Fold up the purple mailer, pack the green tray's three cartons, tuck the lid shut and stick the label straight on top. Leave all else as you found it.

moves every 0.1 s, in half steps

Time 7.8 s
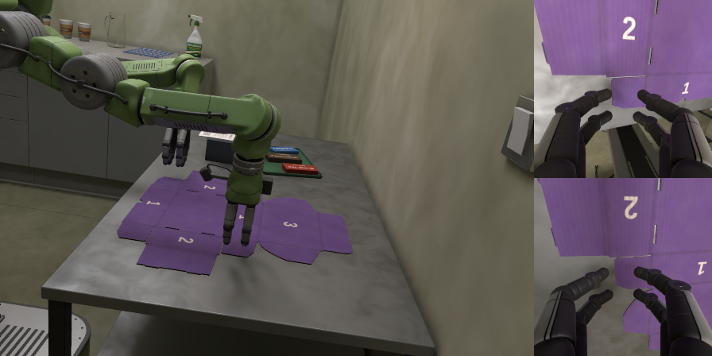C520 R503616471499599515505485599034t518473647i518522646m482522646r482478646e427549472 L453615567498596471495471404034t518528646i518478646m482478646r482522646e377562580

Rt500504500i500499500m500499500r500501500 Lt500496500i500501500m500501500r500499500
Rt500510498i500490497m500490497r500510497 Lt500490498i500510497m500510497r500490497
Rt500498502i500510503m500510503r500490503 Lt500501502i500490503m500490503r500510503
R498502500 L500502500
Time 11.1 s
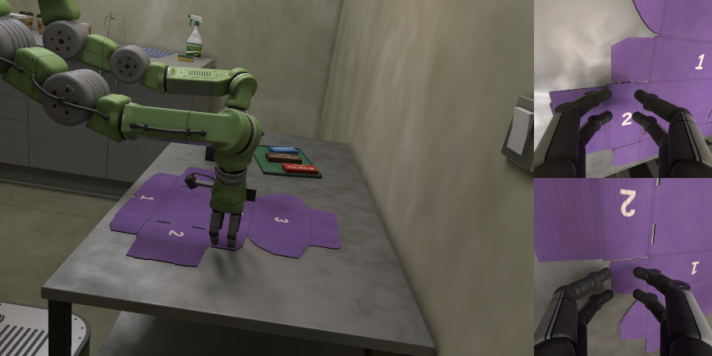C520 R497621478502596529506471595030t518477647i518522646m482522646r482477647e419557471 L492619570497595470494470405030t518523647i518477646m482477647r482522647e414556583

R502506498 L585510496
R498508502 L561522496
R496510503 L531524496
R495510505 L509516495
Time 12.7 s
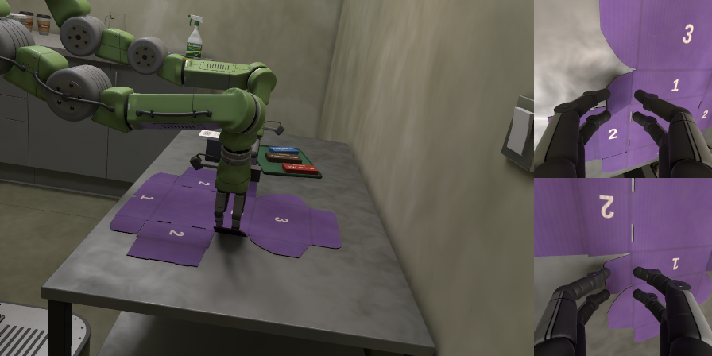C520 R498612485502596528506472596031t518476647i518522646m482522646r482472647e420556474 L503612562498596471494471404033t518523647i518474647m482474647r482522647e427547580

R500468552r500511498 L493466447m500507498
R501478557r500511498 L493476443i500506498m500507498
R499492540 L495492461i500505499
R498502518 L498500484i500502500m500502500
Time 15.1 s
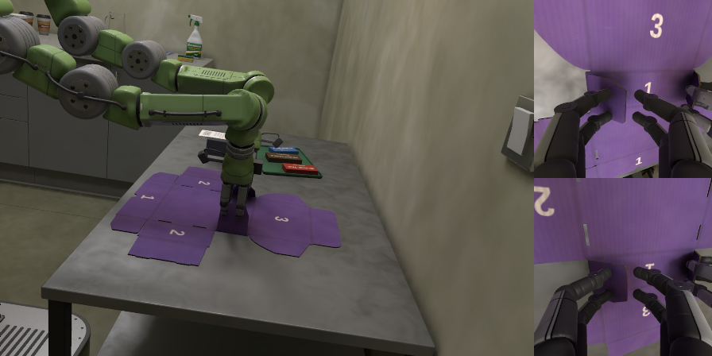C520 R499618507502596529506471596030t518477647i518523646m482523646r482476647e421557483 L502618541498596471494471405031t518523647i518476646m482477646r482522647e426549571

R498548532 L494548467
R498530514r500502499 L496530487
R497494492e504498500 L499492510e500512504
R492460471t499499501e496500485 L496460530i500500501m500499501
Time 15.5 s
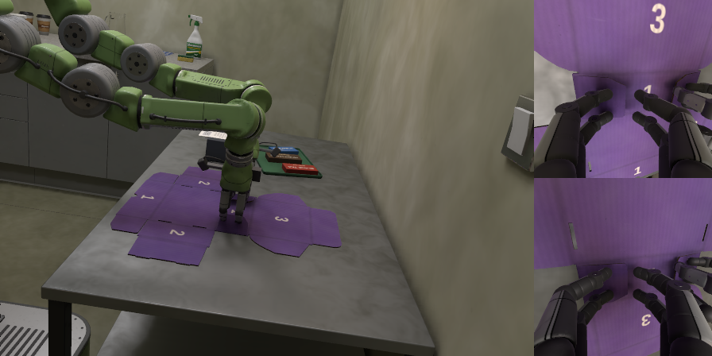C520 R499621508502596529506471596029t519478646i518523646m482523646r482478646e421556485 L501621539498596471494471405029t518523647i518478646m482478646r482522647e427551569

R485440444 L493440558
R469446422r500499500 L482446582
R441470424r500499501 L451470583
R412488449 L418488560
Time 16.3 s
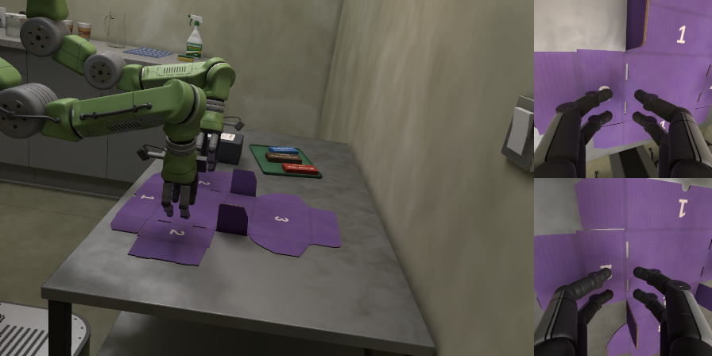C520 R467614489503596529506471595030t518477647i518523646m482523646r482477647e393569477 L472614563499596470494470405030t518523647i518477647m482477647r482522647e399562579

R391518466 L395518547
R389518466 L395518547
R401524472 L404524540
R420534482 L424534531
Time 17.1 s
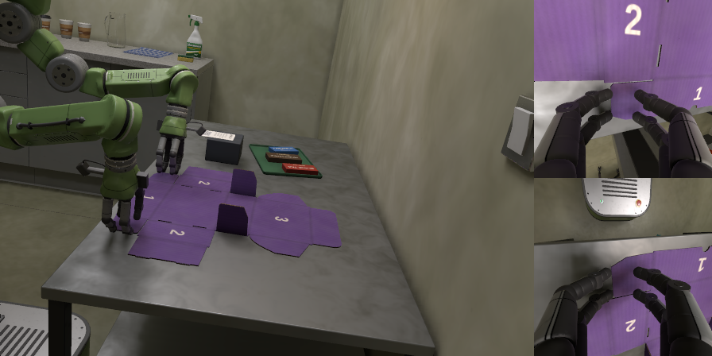C520 R443624483502596529506471595030t518477647i518523646m482523646r482477647e367576479 L448624572498596471494471405030t518523647i518477647m482477647r482522647e373568580

R500500514 L498500488
L497498494
R496496503 L497496496
R498490504t501501499 L499488496
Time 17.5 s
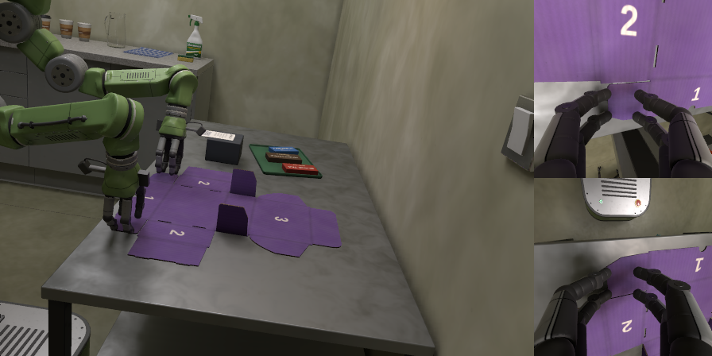C520 R442624484502596529506471596030t518477647i518523646m482523646r482474648e366576479 L448623570498596471494471404032t518523647i518475647m482476647r482522647e373568580

R499480506r500503499 L499478496i500502499m500502499
R499470508r500505498 L499470494
R499462510r500506498 L496464487i500503499
R498460516r500508498 L496462483i500504499m500503499
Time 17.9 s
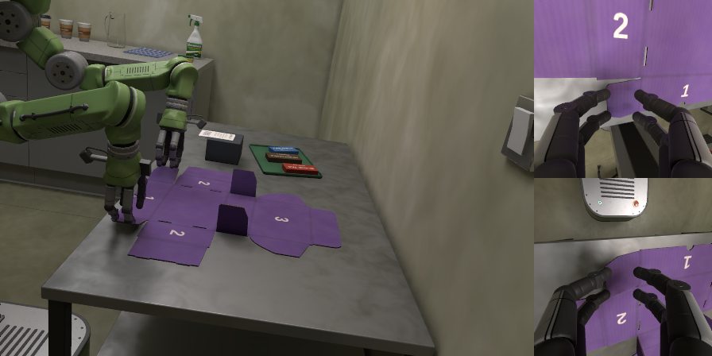C520 R443617486502596529507471596029t519477646i518523646m482523646r482472647e367575479 L448617569498596472494471404033t518523647i518475647m482475647r482522647e373566580

R499460526t499500501 L495462475m500504499
R500460536r500510498 L496460465i500505499
R502464547 L496462453i500506498m500505499
R503470557r500513497 L495470443m500506499
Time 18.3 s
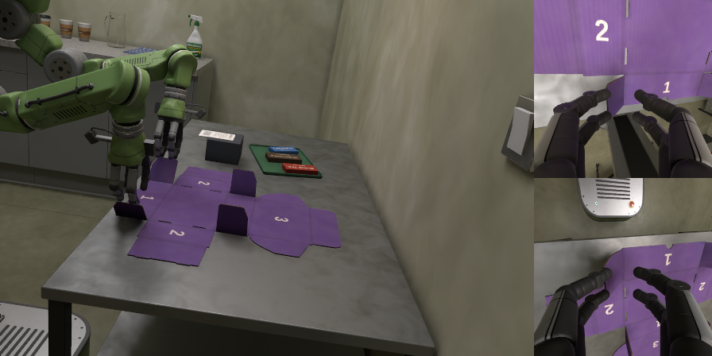C520 R443609493503596528507472596029t518477647i518523646m482523646r482472647e368572480 L448609562498596472494472404031t518523647i518476646m482476646r482522647e373563579

R502482549r500514497 L494484451i500506499
R501498528r500512498 L497496473
R501500508t500498500r500502500 L499500494i500500501m500500501
Rr500495502 Li500498501m500498501
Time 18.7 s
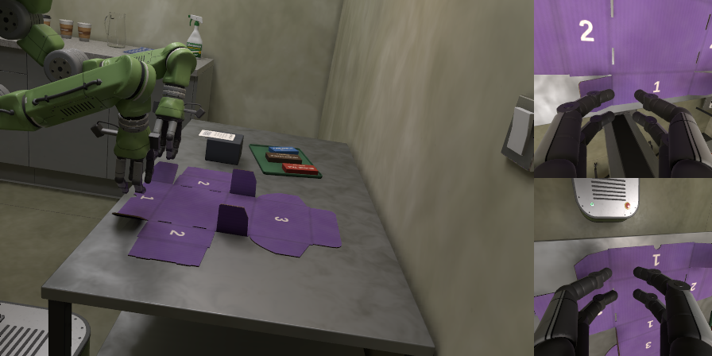C520 R444608498502596529507471596030t518477647i518523646m482523646r482483645e369572480 L448608557498596471494471404027t518523647i518480646m482480646r482522647e373563578

Rr500493502 Li500497501m500497501
hold
hold
R498498500 L498498500m500499500
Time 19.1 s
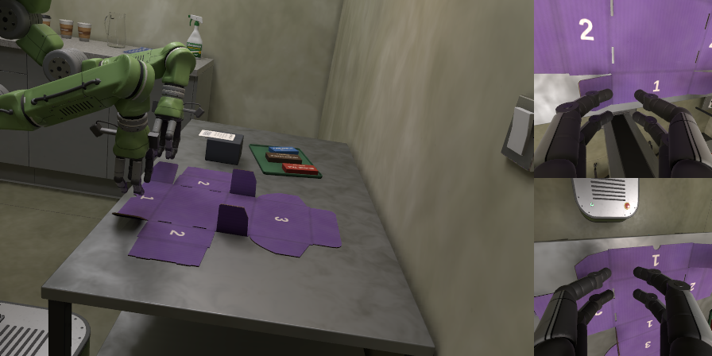C520 R443607498502596529506471595030t518477647i518523646m482523646r482478646e369572480 L447607557498596471494471404029t518523647i518478647m482478647r482522647e373563579

hold
L498498502
hold
hold
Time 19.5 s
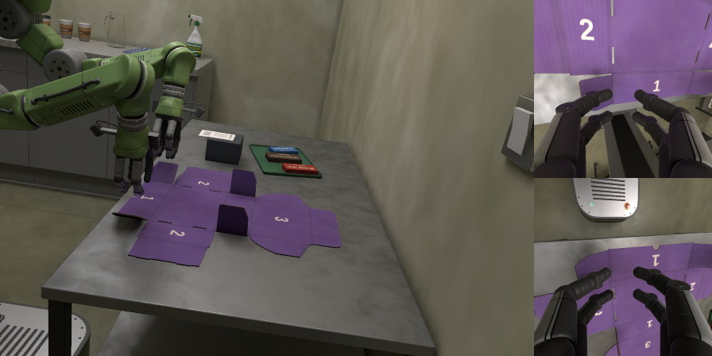C520 R443607498502596529506471595030t518477647i518523646m482523646r482477646e369572480 L447607557498596471494471405029t518523647i518478647m482477647r482522647e373563579

R497496473 L499496526
R496500447500498500500 L500498552500498500500
R494522433 L500522568
R494550435 L500552566
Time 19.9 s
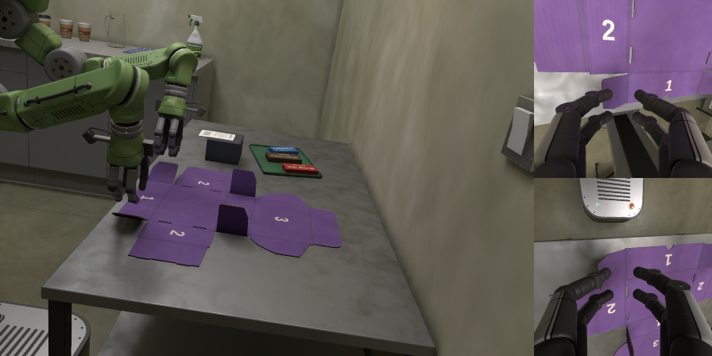C520 R443610487501596529506471595030t518477647i518523646m482523646r482477646e369571479 L447610568498596471495471405030t518523647i518478647m482477647r482522647e373563580

R495568457 L501570542
R498568486 L500568514
R500544520e490512503 L496544481
R501514542 L495512459
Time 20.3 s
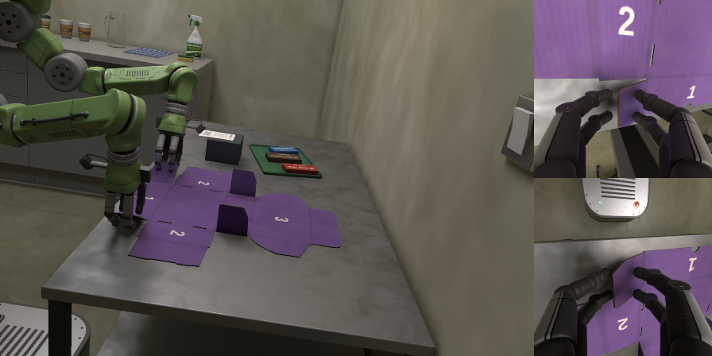C520 R443622486501596529506471595030t518476647i518523646m482523646r482477646e367575479 L448622569498596471495471405030t518523647i518478647m482477647r482522647e373567580

R500482548 L494480451
R500460548 L494462451
R501454557t500501500 L495454445
R502462567 L494462435
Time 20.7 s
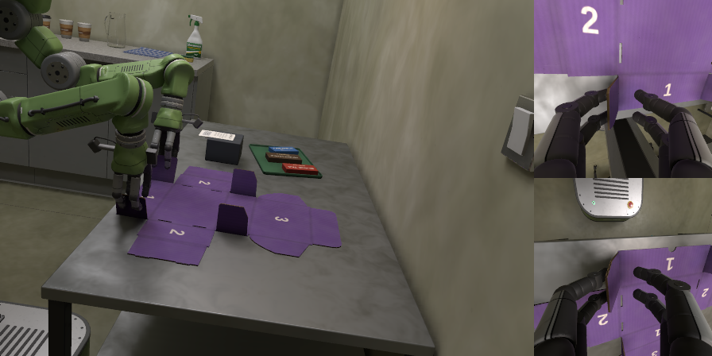C520 R443615498502596528506471596030t518476647i518523646m482523646r482476647e367574480 L447614557498596472494472404031t518523647i518476647m482476647r482522647e372566579

R503486573 L495486425
R503512575 L495514423
R502540563 L496540437m500502499
R501552544t501501499 L495552457
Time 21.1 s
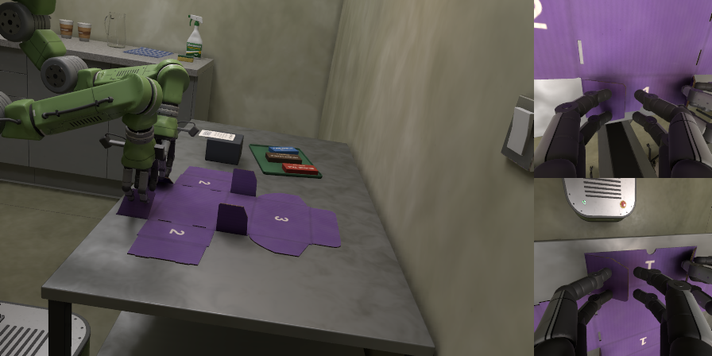C520 R444619512501596528506472596030t518477647i518523646m482523646r482476646e369576482 L446619543498596472494472404031t518523647i518476647m482477647r482522647e373568577

R499542522r500502500 L497540479m500501500
R498516504 L496514498
R497474479 L498476518
R499444458t499499501 L503446541
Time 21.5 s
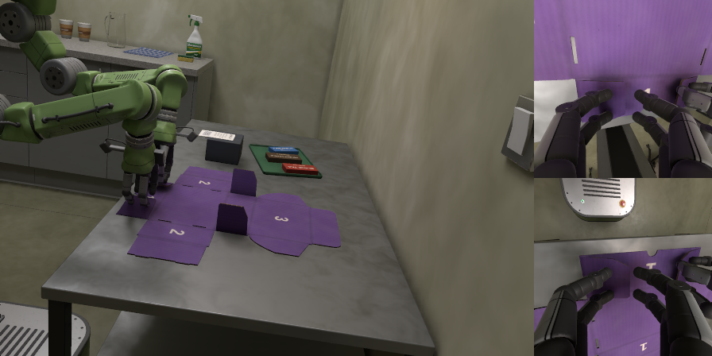C520 R444619511501596529506471596029t519478646i518523646m482523646r482478646e369577482 L446619544498596471494471404030t518523647i518478647m482478647r482522647e372570577

R509440431r500499501 L518440567
R523458416 L532458583
R555482428r500499500 L564480566
R586498444 L589496545
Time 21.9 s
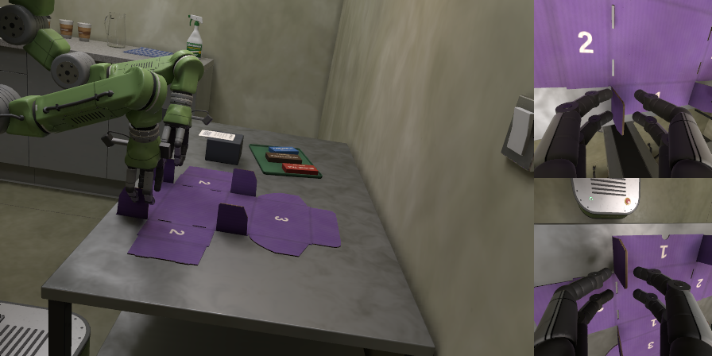C520 R452612496501596530506470595030t518477647i518523646m482523646r482477647e375573480 L456612558498596471494470405030t518523647i518477647m482477647r482522647e379565578

R584508438 L590508552
R566512420 L576514572
R538514404 L549514591
R519512396 L530512602
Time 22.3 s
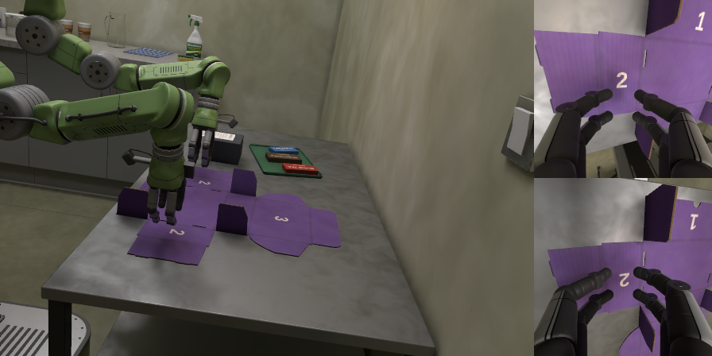C520 R465615479501595530506470595030t518477647i518523646m482523646r482477647e389570475 L470615574497595470495470405030t518523647i518477647m482477647r482522647e394562582

R510512390 L523512608
R513516395 L524516602
R514528419 L525528578
R514538449 L520540549
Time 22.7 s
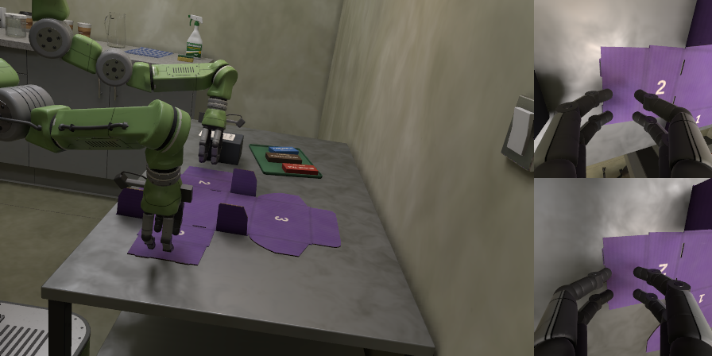C520 R468620459501595530506470595030t518477647i518523646m482523646r482477647e394568468 L475620592497595470495470405030t518523647i518477647m482477647r482522647e402560589

R509534479 L509534521
R500520498 L500520502
R497508512 L495508489
R496502516 L494502483
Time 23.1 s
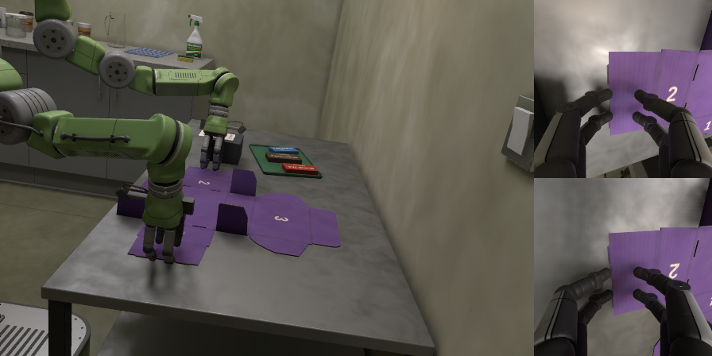C520 R469624459501596529506471595030t518477647i518523646m482523646r482477647e395569467 L476624592498596471495471404030t518523647i518477647m482477647r482522647e403562590

R499498512 L498498488
L499496494
R500492504 L500492496
R498484504 L499484496
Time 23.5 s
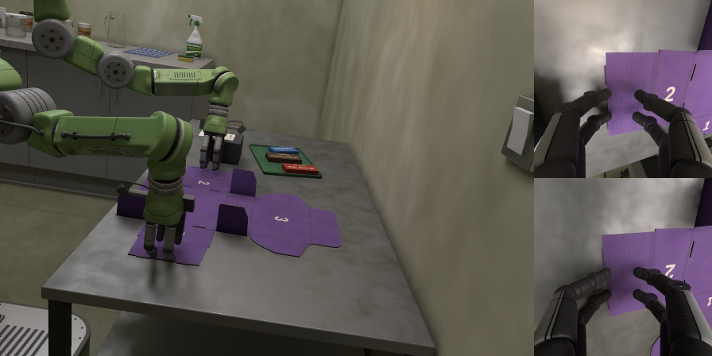C520 R469623460501596529506471596030t518477647i518523646m482523646r482474647e395569468 L476623591498596471495471404032t518523647i518475647m482475647r482522647e403562589

R497474506r500504499 L499472496i500502499m500502499
R499466508t501501500r500505499 L497466492i500503499m500503499
R500460514r500506499 L496462485
R500460520t501501499r500507498 L495460479i500504499m500505499
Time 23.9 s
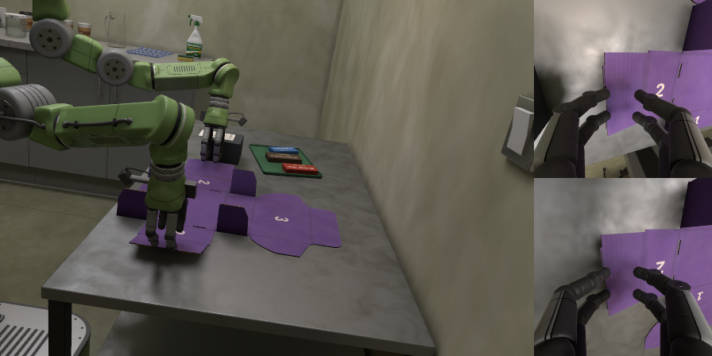C520 R469616462502596528506472596032t519475647i518523646m482523646r482472648e395568468 L476616590498596472494472404033t518523647i518474647m482474647r482522647e402560589

R499462528t500502499r500509498 L495462473i500506499
R500464534t500503499r500510498 L496466467m500507498
R499470540i500499500m500499500r500508498 L497470461i500508498m500508498
R499476540t500504499i500493498m500493498r500512497 L495476459
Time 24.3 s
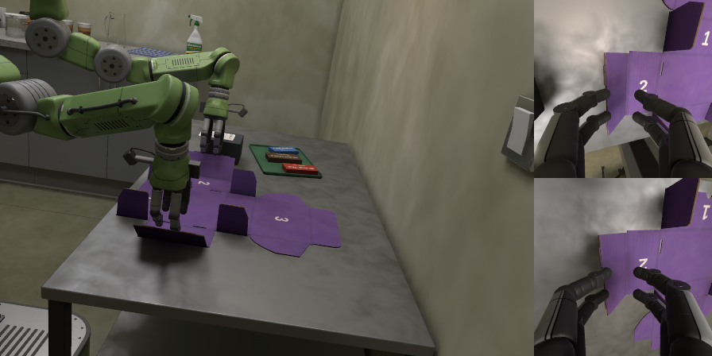C520 R469609468502596528506472596029t519478646i518522646m482522646r482470647e395566470 L476608584499596472494472404032t518523647i518475647m482475646r482522647e402558587

R498486530t500499500i500501500m500501500r500509498 L496488471i500508498m500507499
Rr500510499 Lm500506499
Rt500498501i500504501m500504501r500508500 Lm500504500
Rr500508500 Li500503500
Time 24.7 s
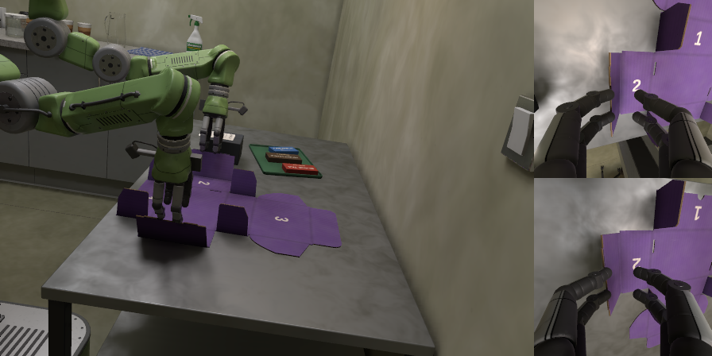C520 R469607470502596528506472596029t519478646i518523646m482523646r482474647e395565471 L476607581498596472494472404027t518523647i518480645m482481645r482522647e402557586

Rr500509499 Lm500501501
Rr500510499 Li500500501m500499501
Rt500498500
Rr500510499 Li500499501m500498501
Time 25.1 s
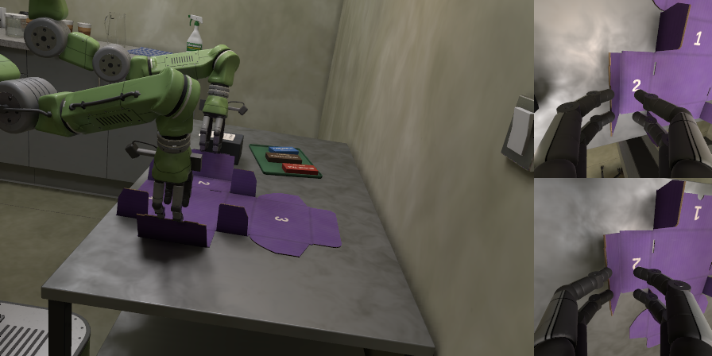C520 R469607470502596528506472596030t519477647i518523646m482523646r482478646e395565471 L476607581498596472494472404027t518523647i518480646m482480646r482522647e402557586

Rt500499500 Li500499501m500498501
Li500499501m500498501
Rr500502500 L497506496m500498501
Rr500500501 Lm500498501
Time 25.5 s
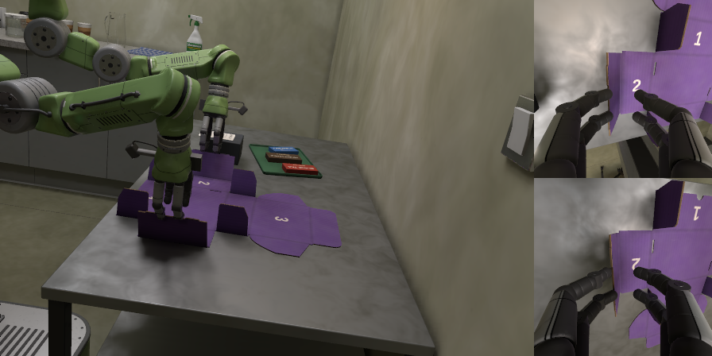C520 R469607471502596528506472596030t519477647i518523646m482523646r482484645e395565471 L476607581499596472494472404030t518523647i518477647m482477647r482522647e402557586

Rr500498502 Li500501500
Rr500496502 Li500501500
Rr500495502
Rr500495502
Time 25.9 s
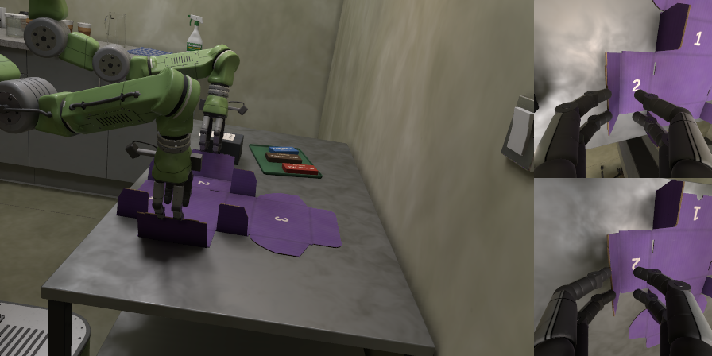C520 R469607470502596528506472596030t519477647i518523646m482523646r482480646e395565471 L476607581499596472494472404031t518523647i518476647m482476647r482522647e402557586

Rr500495502
Li500503499
Rr500498501 Lm500501500
Rr500500501
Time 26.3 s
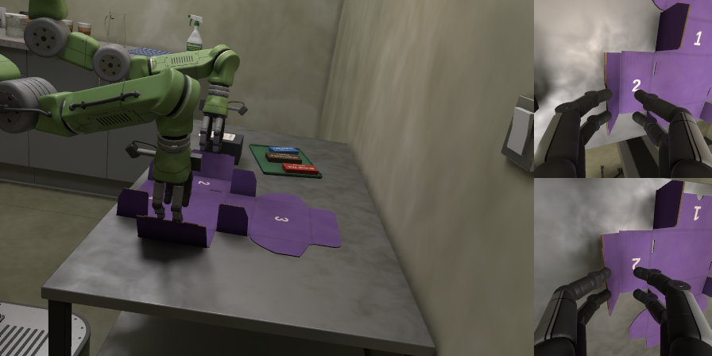C520 R469607470502596528506472596030t519477647i518523646m482523646r482473647e395565471 L476607581498596472494472404029t518523647i518478646m482475647r482522647e402557586

Rr500502500 Li500501500
Rr500504500 Li500499500m500503500
Rr500505500 Lm500504500
R496506498r500506500 L497506506m500505500
R495508477r500507500 L501508528
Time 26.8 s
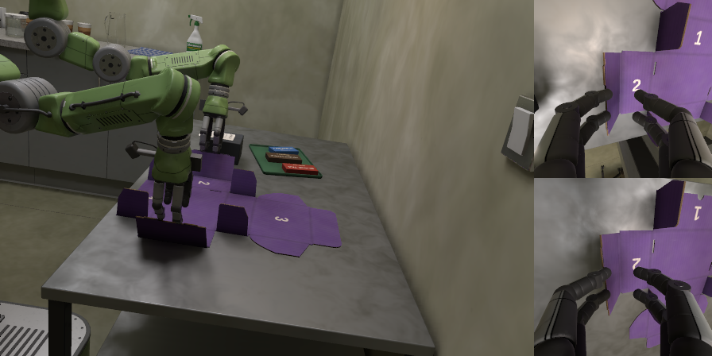C520 R469607470502596528506472596030t519477647i518523646m482523646r482473648e395565471 L476607582498596472494472404030t518523647i518477646m482474647r482522647e402557586

R495516457r500508499e504494484 L502516551m500506499
R495534447r500503499e500498480 L501532559m500502499
R494552453r500500499 L500552548m500499499
R495566475r500498500 L499564526m500498500
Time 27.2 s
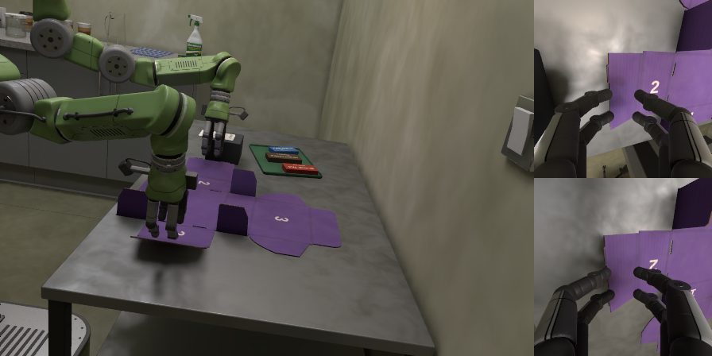C520 R468614461501596529506471595030t519477647i518523646m482523646r482479647e395565468 L476614592497596471495471405030t518523647i518477646m482479646r482522647e403558590

R498558500 L498558502
R499534528 L496536471
R501500544r500499500 L496500455
R501462542 L495462459
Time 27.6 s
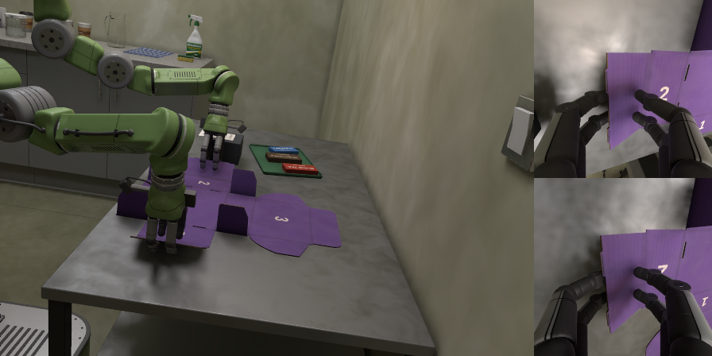C520 R469622465501596529506471596030t519476647i518523646m482523646r482478647e394569469 L476622588498596471494471404030t518523647i518477646m482477646r482522647e402562588

R500434534 L494434465
R500420536t500501500 L497420463
R501420544 L496420455
R501428555 L495428447
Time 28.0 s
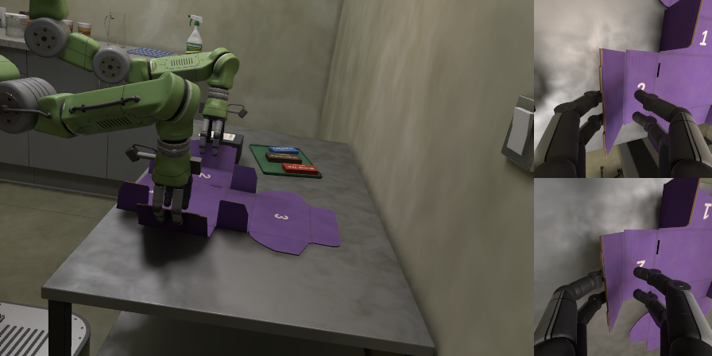C520 R469607473502596529506471596030t519476647i518523646m482523646r482476647e395565472 L476607580498596471495471404031t518523647i518476646m482476647r482522647e401558585

R502438563 L496436437i500501500
R503448571502500500500 L495448429i500502500
R503458575r500502499 L493458425
R502470579 L494472423m500502500
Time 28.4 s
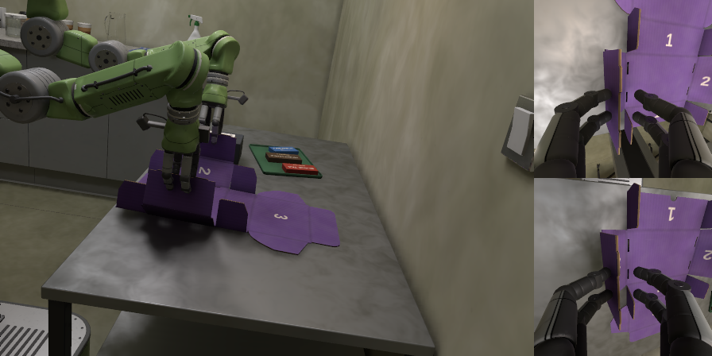C520 R470596487502596529506471596031t519476647i518523646m482523646r482476647e396561476 L475596566498596472494471404031t518523647i518476647m482476647r482522647e401554580

R501480571t499502499r500502499 L495480431i500502500
R501490540r500502500 L495490459
R498496514 L496496485
Rt500501500 Lm500502499
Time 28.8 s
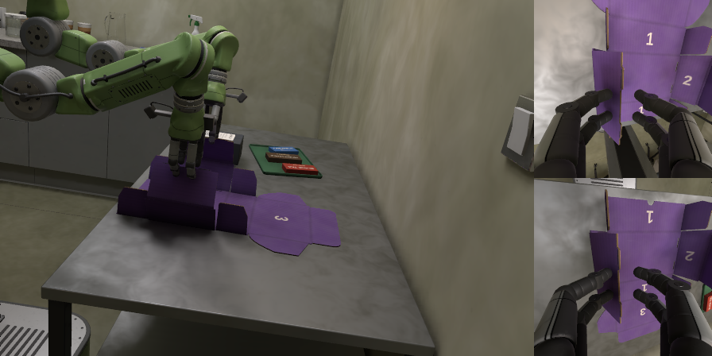C520 R471593497502596529506471596029t518478646i518523646m482523646r482477646e397560480 L474593556498596471495471404030t518523647i518477647m482477647r482522647e401554577

hold
R497500490t501503500i500496500m500496500 L498502514t500504500i500497500m500498499r500504500
R495504463t500504500i500495500m500495500r500499500 L502506551t500509500i500490500m500490500r500510500
R492506436500502500500t500499500 L506502585500502500500t500513500i500484499m500484500r500513500
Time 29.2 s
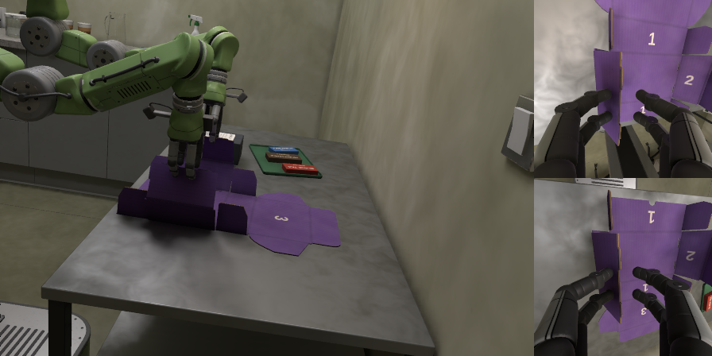C520 R470593493502596529506471595025t518480646i518520647m482520647r482478647e397560479 L475594560498596471494471404036t518527647i518474647m482475646r482526647e401554579

R490496420t500501500r500502500 L504478599i500484499m500484500
R489474426t500505498i500493497m500493497r500510497 L499454576i500493500r500506500
R487446460498500498500t500508498i500492497m500492497r500511497 L487442506508500499500i500499500m500498500
R480434500495502493500t500508498i500491497m500491497r500511497 L476454437516500498500m500502500
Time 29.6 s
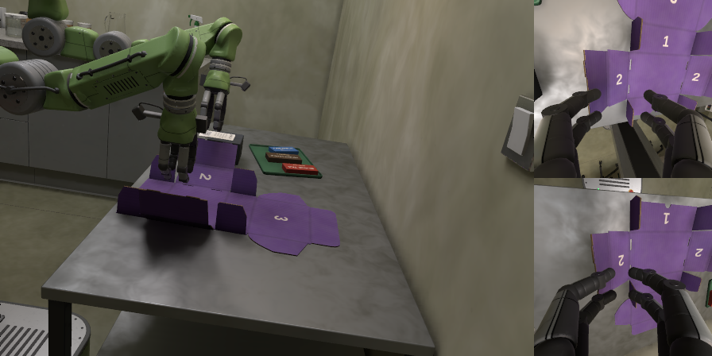C520 R469589480502596529507471595014t518484645i518514645m482514645r482484645e395556474 L475587574498596472494472404059t518536647i518462646m482460646r482536647e402547583

R471452525488502484500t500506499i500493498m500493498r500508498 L467484391522500499500i500502500e474490450
R464478534485502478500t500498502i500505503m500505503r500497503 L467514377524500499500m500502500
R461496537483504476500 L467528373526500499500
R463504538483504476500 L471538379524500499500
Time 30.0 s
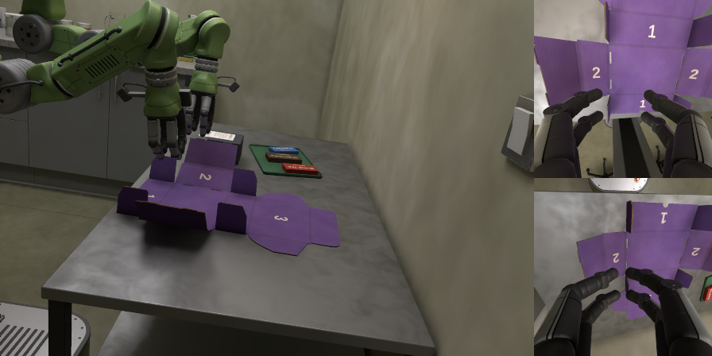C520 R462582486517597519505480598012t518485646i518513646m482513646r482486646e385560479 L468587550499599490494490401058t518537647i518463646m482463646r482536647e397548572

R465510536483504478500 L475560394520500499500
R466512534483504478500i500501500m500501500r500499500 L480586419516502498500
R463516536483504476500 L486608452
R463524536483504476500 L493618479502500498500
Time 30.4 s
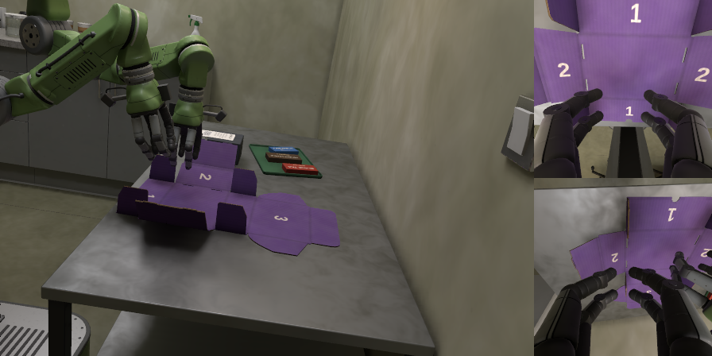C520 R456585493534594506506492599016t518484647i518516647m482516647r482484647e371570482 L464604532499600503493503400057t518537647i518463646m482463646r482536647e396556564

R466542534485504478500 L497616496
R472560529488502480500 L498598502
R484578516493500489500 L498568504
R493578505499500496500 L500540504
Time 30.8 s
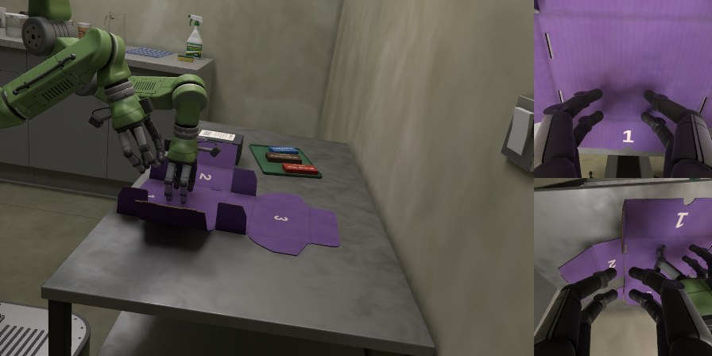C520 R451597498546589497507500600016t518484647i518516647m482516647r482484647e358579480 L464624532500600503493503400057t518537647i518463646m482463646r482536647e395565564

R498554500 L500522502
R498526500 L498520504
Lr500502501
Lr500503501
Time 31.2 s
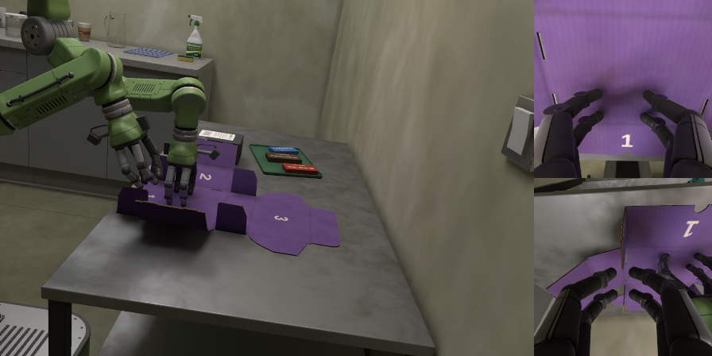C520 R450604498547588497507500600016t518484647i518516647m482516647r482484647e354581479 L464625531501600501493501400056t518535646i518463646m482463646r482534645e395566564

Lm500501501r500504502
Lt500502501
hold
Lr500505502
R504502500 Lr500505502
R506502501 Lt500502500
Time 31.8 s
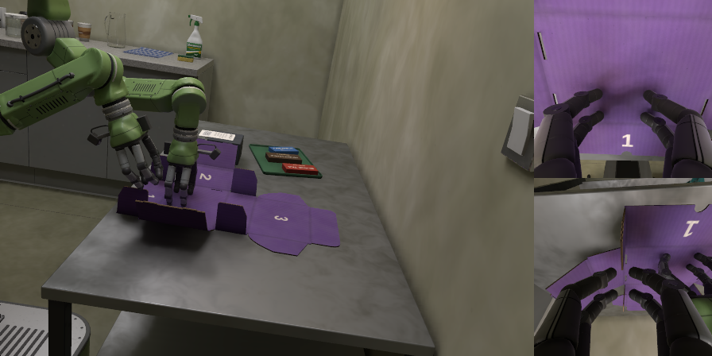C520 R450605498547588497507500600016t518484647i518516647m482516647r482484647e355581479 L464625531500600501493501400056t518536647i518463646m482464647r482535646e395566564

Lr500506502
Lt500503500
hold
Rt500501500r500501500 Lr500507503
R500506502t500505500i500495500m500495500r500505500
R498514504500502500500 Lt501501501
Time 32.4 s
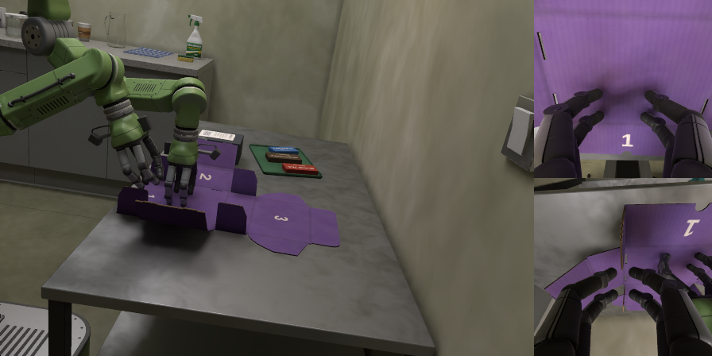C520 R451605498547588497507500600014t518485647i518516647m482516647r482485647e355581479 L464625531500600501493501400059t518538646i518463646m482463647r482535646e395566564

R498520504t500505500i500495500m500495500r500505500
R500520502t500505500i500495500m500495500r500505500 Lt500498500r500508503
R501518504t500505500i500495500m500495500r500505500 L497520506r500509502
R503514508t500505500i500495500m500495500r500505500
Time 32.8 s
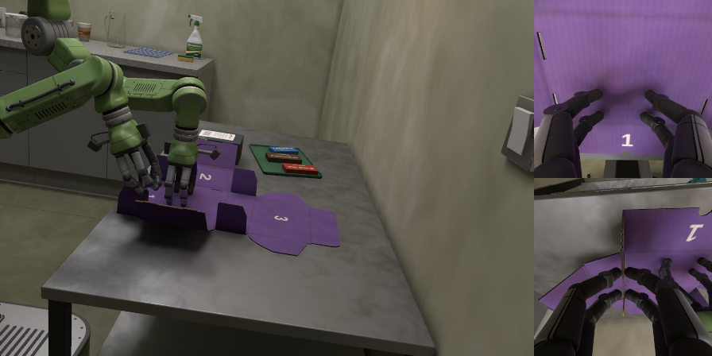C520 R450609499547588497508500600002t518492647i518509647m482509647r482491647e353582478 L464625531500600501493501400058t519537647i518463646m482463647r482535646e395566564

R503510508t500501500i500498500m500495500r500505500 Lr500510502
Rt500503498i500495498m500496498r500504498
Rt500506496i500490495m500492495r500509495
Rt500509495i500486493m500488493r500512493 Lr500510502
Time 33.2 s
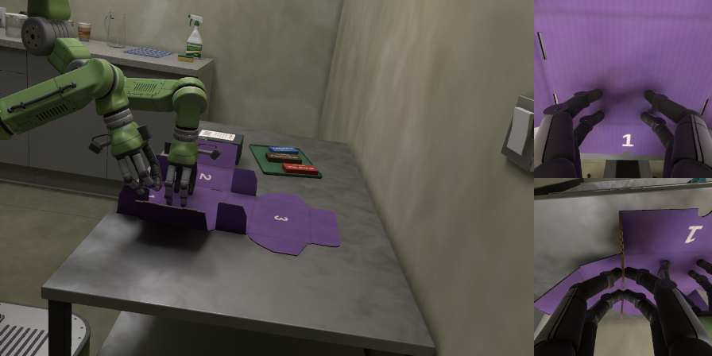C520 R450610500547588497508500600000t518493646i518508646m482506646r482494646e354582478 L464625531500600501493501400057t518537647i518463646m482464647r482535646e395566564

Lm500499500
R506500501501500508500
R512500499501500520500 Lr500511503
R520500499500500530500
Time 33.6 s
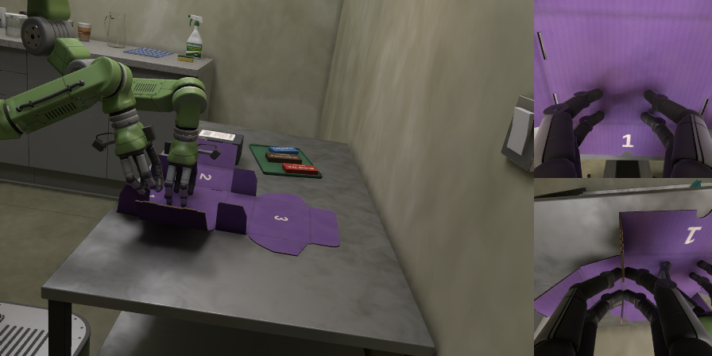C520 R451610500538592497508500600000t518493646i518508646m482506645r482495646e358581480 L464625531500600501493501400057t518537647i518463646m482464647r482535646e395566564

R526502499502500536500
R529502498503500539500 Lr500512502
R531504498503500539500 L498520504
R532506498503500539500
